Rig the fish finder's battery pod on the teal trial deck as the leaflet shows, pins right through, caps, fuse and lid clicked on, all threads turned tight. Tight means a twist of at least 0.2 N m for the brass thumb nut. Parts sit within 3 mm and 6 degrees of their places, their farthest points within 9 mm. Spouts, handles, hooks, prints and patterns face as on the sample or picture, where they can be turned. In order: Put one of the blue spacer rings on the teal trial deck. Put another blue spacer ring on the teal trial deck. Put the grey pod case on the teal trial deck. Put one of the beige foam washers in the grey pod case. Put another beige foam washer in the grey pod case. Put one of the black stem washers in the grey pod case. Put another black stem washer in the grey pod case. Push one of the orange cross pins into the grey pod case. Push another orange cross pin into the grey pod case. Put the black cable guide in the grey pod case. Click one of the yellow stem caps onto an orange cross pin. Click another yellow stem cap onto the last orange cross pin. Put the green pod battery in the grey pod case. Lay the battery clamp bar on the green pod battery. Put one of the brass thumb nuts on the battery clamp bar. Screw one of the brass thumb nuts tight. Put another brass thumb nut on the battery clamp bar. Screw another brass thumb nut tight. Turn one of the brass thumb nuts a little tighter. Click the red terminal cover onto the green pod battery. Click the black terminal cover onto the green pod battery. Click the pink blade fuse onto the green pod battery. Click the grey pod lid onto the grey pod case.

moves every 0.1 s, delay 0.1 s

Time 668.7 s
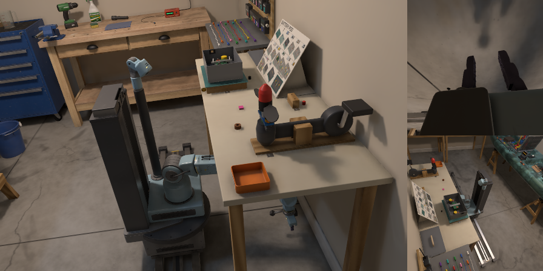C532 R581868586508600500509500400036e534748580

B500558500
B500561500
B500563500
B499566500
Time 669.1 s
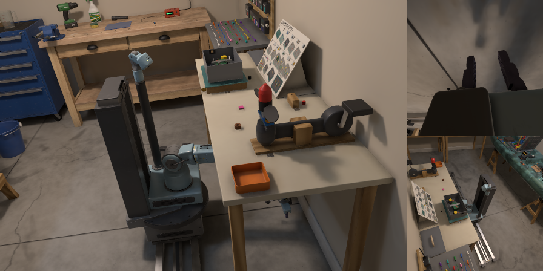C532 R579868611508600500509500400036e532748605

B499567500
B500569499
B500569499
B499569500
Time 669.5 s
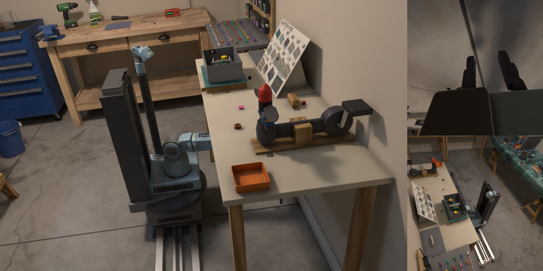C532 R576868641508600500509500400036e529748635

B499567500
B500566500
B500563499
B499561499
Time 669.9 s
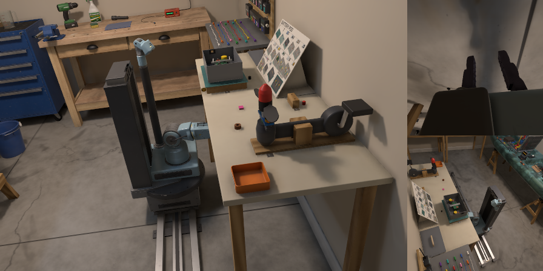C532 R574868671508600500509500400036e526748665

B499557500
B500553500
B500549500
B499545500
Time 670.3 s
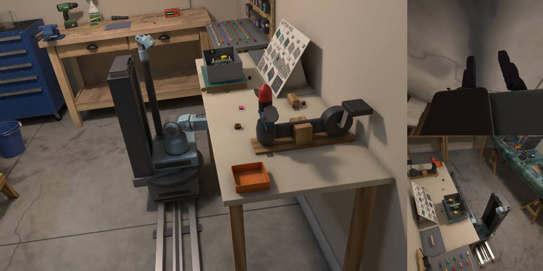C532 R571868696508600500509500400036e524748690

B499539500
B500532500
B500526500
B500520500
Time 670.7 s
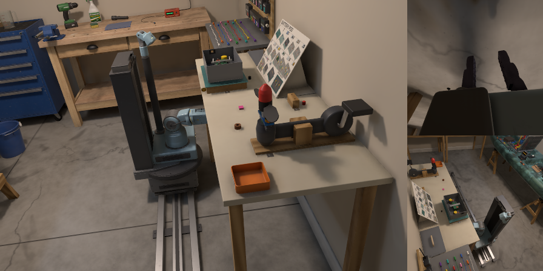C532 R570868713508600500509500400036e522748708

B500513499
B500506500
hold
hold
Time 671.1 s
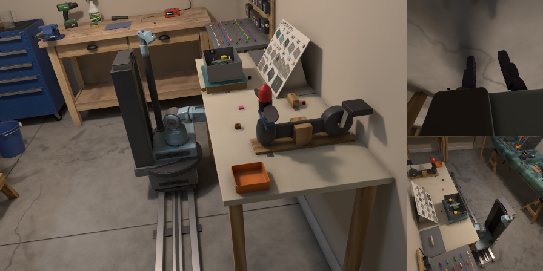C532 R569868720508600500508500400036e522748714

hold
hold
R509504498500500496497
R520508495501500491497
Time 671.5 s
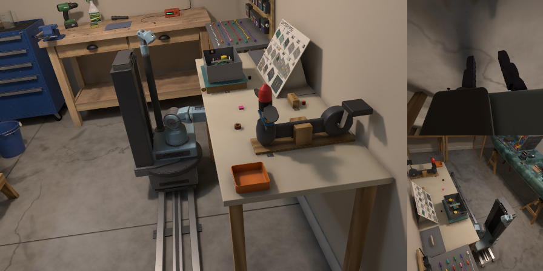C532 R570868719509600500509500400036e522748714

R532513491502500486500
R542516489502500482500
R544517489502500480500
R542515489502500481500
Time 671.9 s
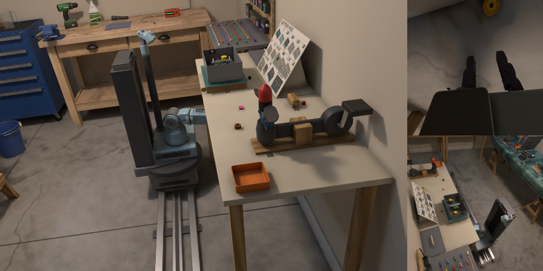C532 R585875716531595503509500400033e522757712

R534512490501500485500
R523508493501500489500
R512504497
R503502499500500498500
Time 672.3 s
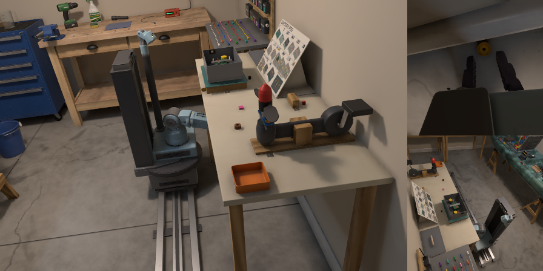C532 R597879712549587504509500400033e520771708

hold
R500500500
R501501500
R504507500
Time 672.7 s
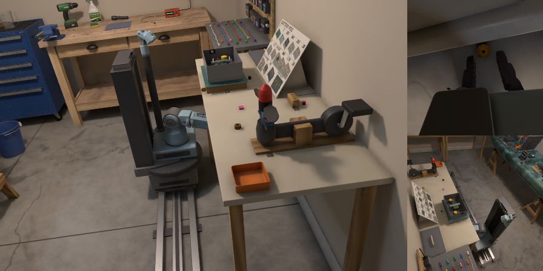C532 R598879712549587504509500400033e520772708

R506512501
R506513501
R504511500
R502507500
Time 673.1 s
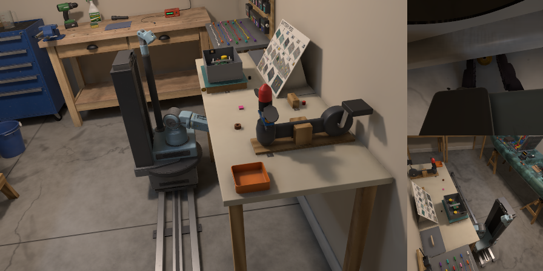C532 R600884712549587504509500400033e518780709

R501502500
hold
R500500500500500500467
hold
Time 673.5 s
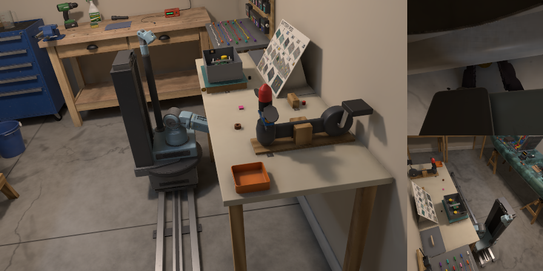C532 R600885712549587504509500400033e518783709

hold
hold
hold
hold
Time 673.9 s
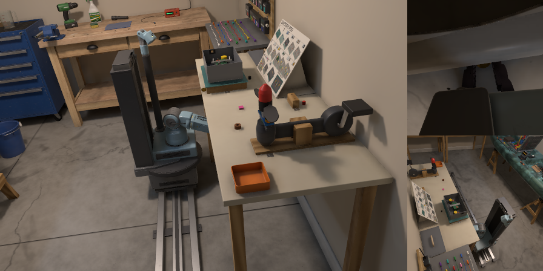C532 R600885712549587504509500400024e518783709

hold
hold
R492494499500500503500
R484488496499501508500
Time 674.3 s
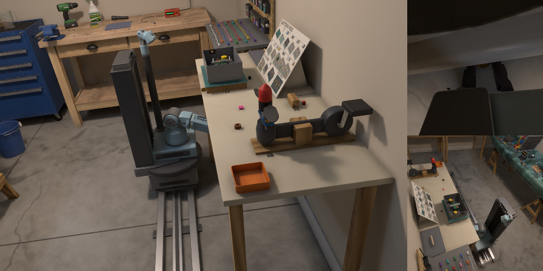C532 R600885712549587504509500400024e518783709

R476482487500505513500
R469480479501509516500
R465478470501513518500
R464480466502516520500
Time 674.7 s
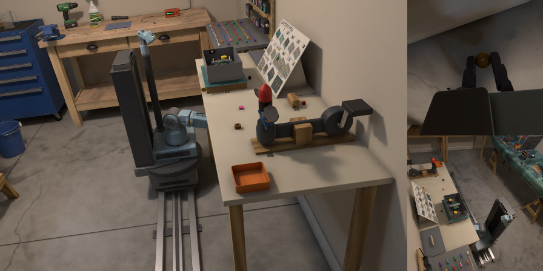C532 R588877705531595501499501400024e520768706

R464480463502517519500
R464482461502517516500
R466484460502517513500
R467485458503517510500
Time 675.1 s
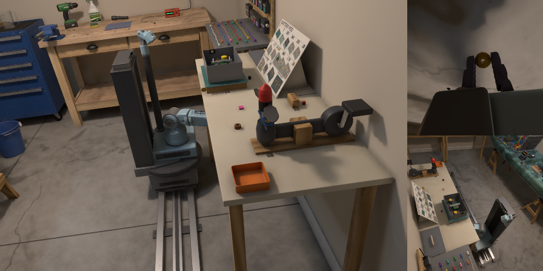C532 R573869689507600499473501404024e519755697

R469487458503516507500
R470489456502515505500
R471491457501514503500
R471491457501515502500
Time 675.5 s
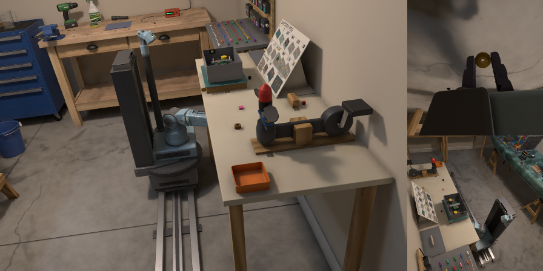C532 R559863671498600502451501413024e513748685

R471491458502515502500e482490468
R472491457502514502500e478491466
R472491457502514502500
R472491457501515502500
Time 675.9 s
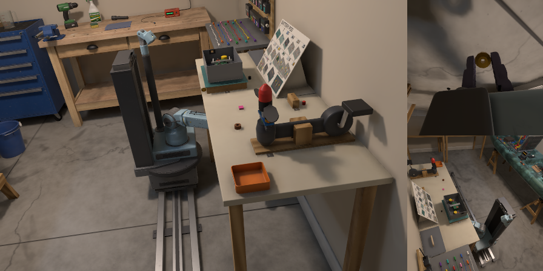C532 R546860652496600506433501426024e505743671

R471491457501515502500
R470491458502515502500
R468491459502515501500
R466491460501515501500
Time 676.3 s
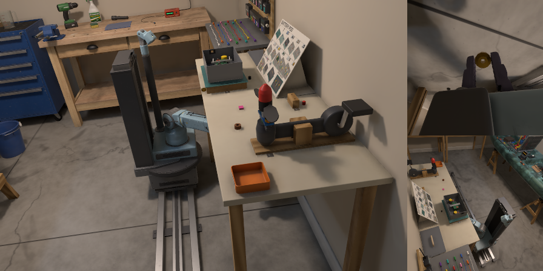C532 R532856634495599509417501444024e496740659

R465492463502515501500
R463492466502516501500
R460492467502516501500
R459492469502516501500
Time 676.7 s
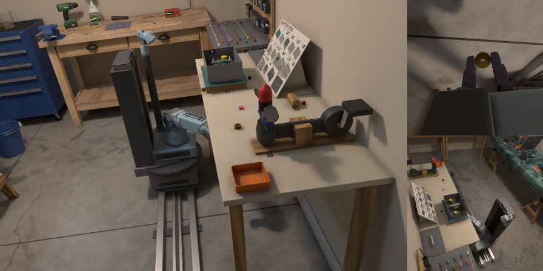C532 R516852618496599513406501465024e484737649

R457493472501516501500
R455493474501516501500
R454494477502515501500
R453494479502515500500
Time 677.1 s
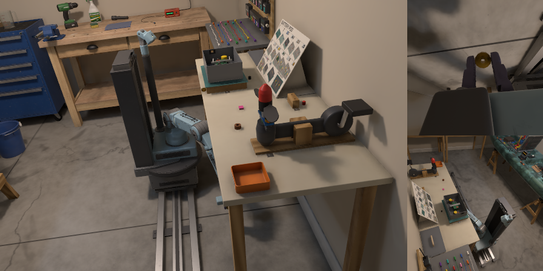C532 R496849606499599516401500489024e471734641

R453494480501516500500
R452494482501516500500
R451494483501515500500e464493487
R451493483502516500500e462494488
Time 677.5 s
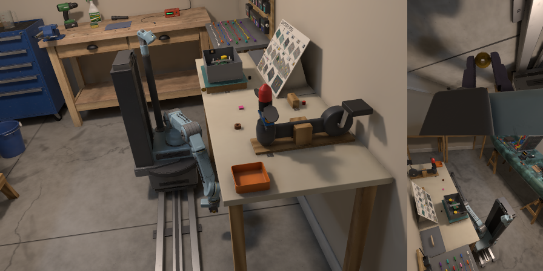C532 R475846598503598517401500513024e457730635

R453489485502517500500
R454484487502518499500
R458475491503520498500
R463467496504522498500
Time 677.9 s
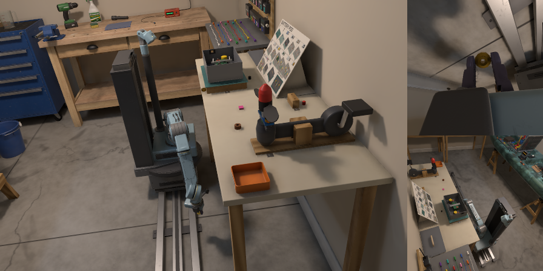C532 R454840592509598519408501540024e441726631

R473459503505522497500
R482454509505521497500
R492451512505519496500
R499450515505517496500
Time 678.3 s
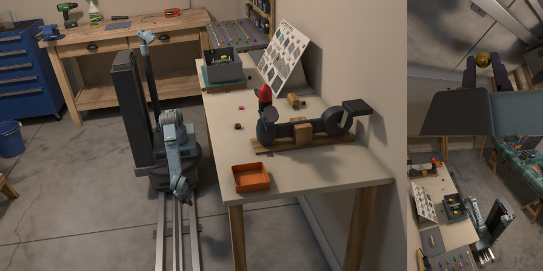C532 R444819595522595520429501570024e428707637

R503450518504516496500
R506451519504516496500
R507454517504514495500e491466526
R506458515504513496500
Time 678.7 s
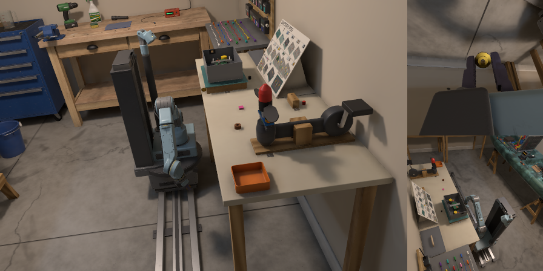C532 R445800602531593519446501584024e426693646

R504468512503510497500
R503478508502506498500
R501490504501503499500
hold
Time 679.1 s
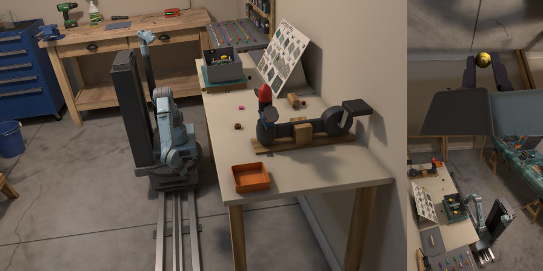C532 R447787607537591518458500591024e424683655

hold
R500500500
hold
R500499500
R500497500
R500494500e499494499
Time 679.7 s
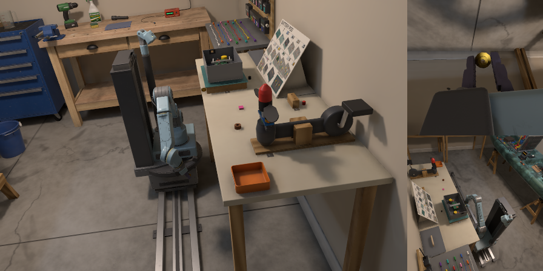C532 R447787607538591518458500591024e424682656

R500490500e499490498
R500487500e499487498
R500485500e500486499
R500482500e500482500
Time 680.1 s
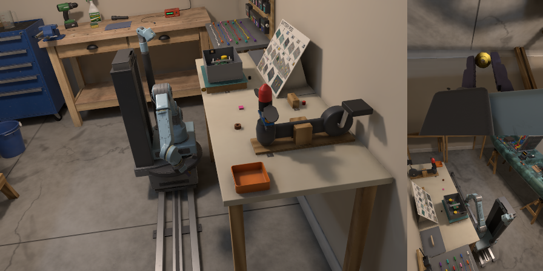C532 R447782607538591518458500591024e424678656

R500479500e500480500
R500476500e500478501
R500475500e500478502
R500478500e500480501
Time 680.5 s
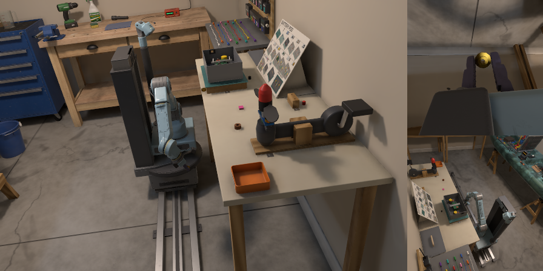C532 R447770607538591518458500591024e424667656

R500481500e500481499
R500480500e500480499
R500479500e500479499
R500478500e500479500
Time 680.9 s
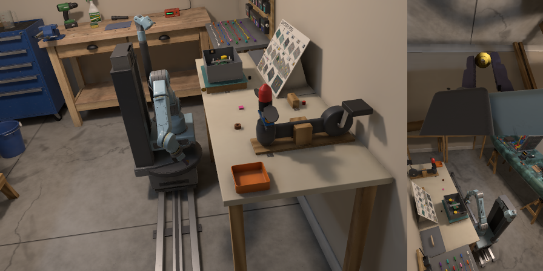C532 R447761607538591518458500591024e424658656

R500480500e500480499
R500480500e500480499
R500479500e500480500
R500479500e500480500
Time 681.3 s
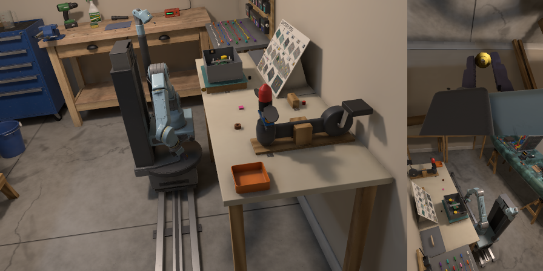C532 R447753607538591518458500591024e424651656

R500480500e500481499
R500480500e500480500
R500480500e500480500
R500480500e500480499
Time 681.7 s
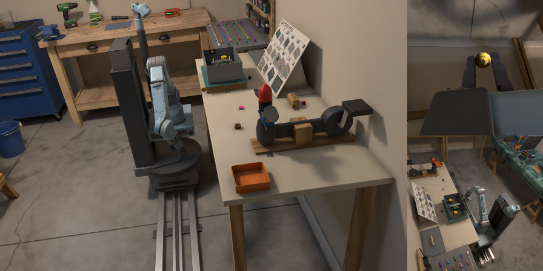C532 R447744607538591518458500591024e424642656

R500479500e500479500
R500479500e500480500
R500480500e500481500
R500480500e500481500
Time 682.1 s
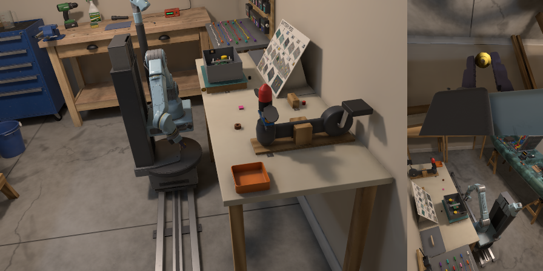C532 R447735607538591518458500591024e424633656

R500480500e500481500
R500481500e500481499
R500481500e500481499
R500481500e500481499
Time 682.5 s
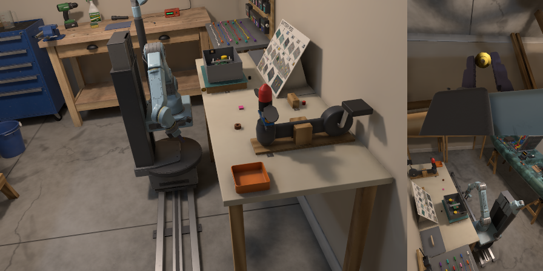C532 R447726607538591518458500591024e424624656

R500479500e500480500
R500480500e500481499
R500480500e500481499
R500479500e500480500
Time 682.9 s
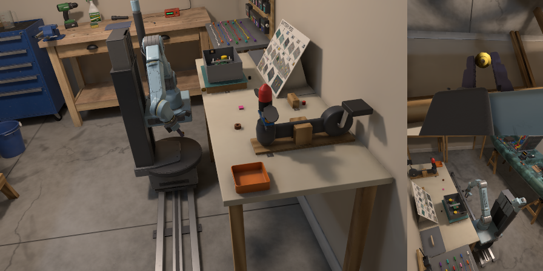C532 R447716607538591518458500591024e424613656

R500481500e500481499
R500482500e500481499
R500479500e500480500
R500480500e500480500
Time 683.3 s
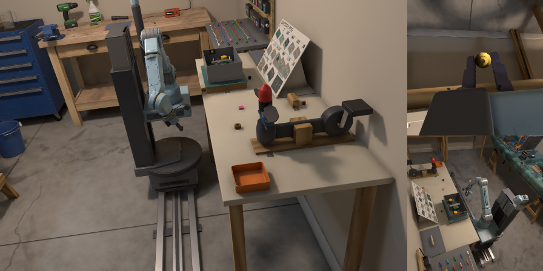C532 R447709607538591518458500591024e424606656

R500480500e500480499
R500479500e500480499
R500479500e500479500
R500479500e500480500
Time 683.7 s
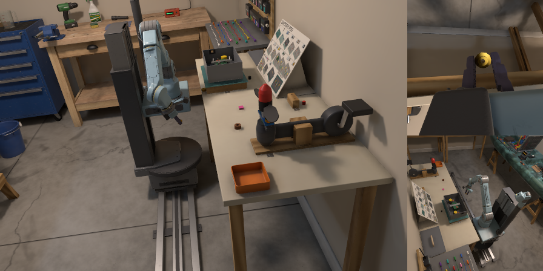C532 R447699607538591518458500591024e424595656

R500480500e500480500
R500481500e500481499
R500484500e500482498
R500487500e500484497
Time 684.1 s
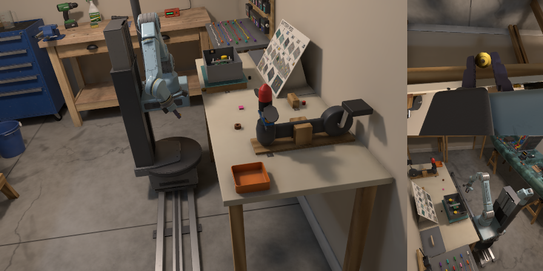C532 R447691607538591518458500591024e424588656

R500489500e500488498
R500493500e500492499
R500496500
hold
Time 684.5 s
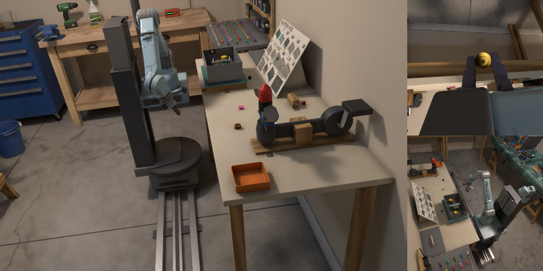C532 R447687607538591518458500591024e424583655

hold
R500496500
R500491500e500492500
R500484500e500484499
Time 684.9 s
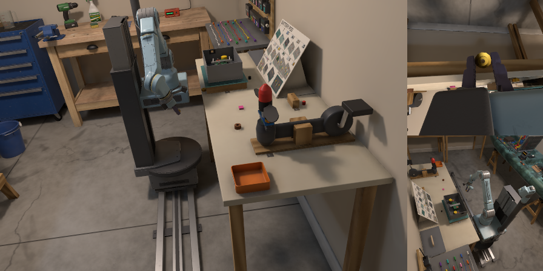C532 R447686607538591518458500591024e424583656

R500478500e500478500
R500473500e500476502
R500474500e500477502
R499479500e500480501
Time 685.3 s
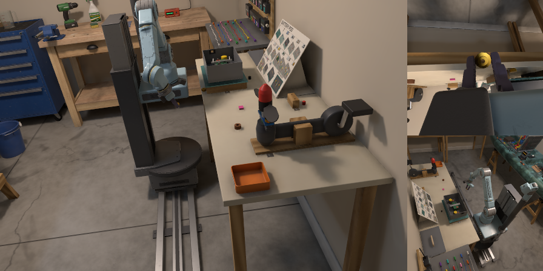C532 R447676607538591518458500591024e424574656

R500482500e500482499
R500480500e500480500
R500481500e500480499
R500485500e500482497
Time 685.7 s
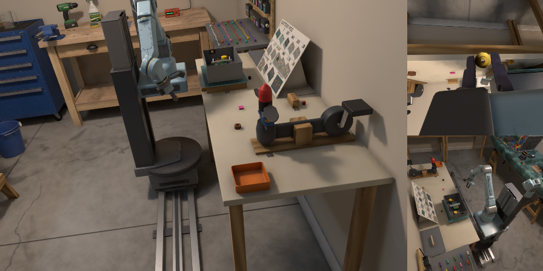C532 R447667607538591518458500591024e424565656

R500493500e500490497
hold
hold
hold
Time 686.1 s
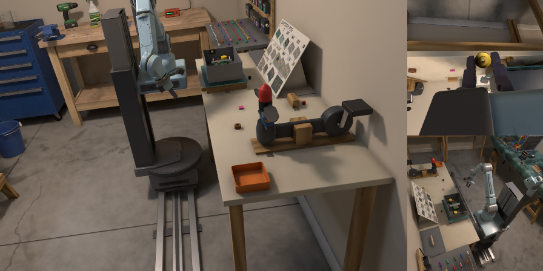C532 R447665607538591518458500591024e424560655

hold
R511501500502500496500
R523503500504500492500
R537506500506500488500
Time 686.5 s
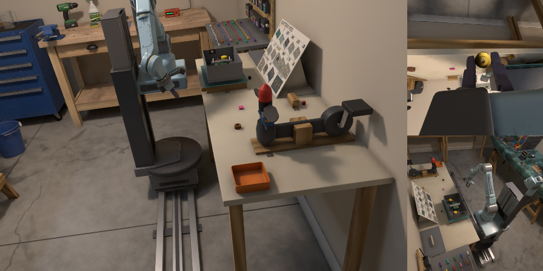C532 R451665607541589520458499591024e424561655

R547507500507500485500
R553507499508500483500
R556507500509500482500
R555508501508500483500
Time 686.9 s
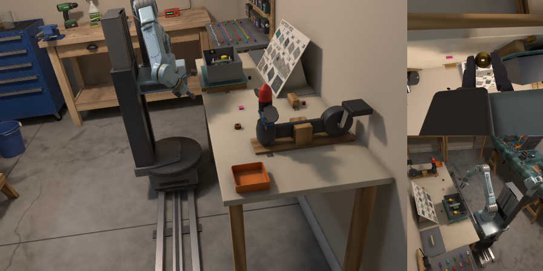C532 R475669606563572530458499591024e426573645

R554509501507500484500e505531480
R552510502506501486500e508531482
R547510502505501489500e512528485
R538508503504500492500
